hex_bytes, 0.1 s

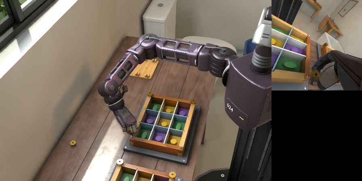R -90 970 833, 0 100 -2, 67 -1 -74, 17, tips 12 23 104, 20 51 105, 5 54 105, -9 36 47, -18 35 43. Base. Camera 1076, -5 67 74, 100 7 0

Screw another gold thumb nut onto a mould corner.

80A80082F7F98027D0F8F800800800800800800800800800800800800800800800800800800
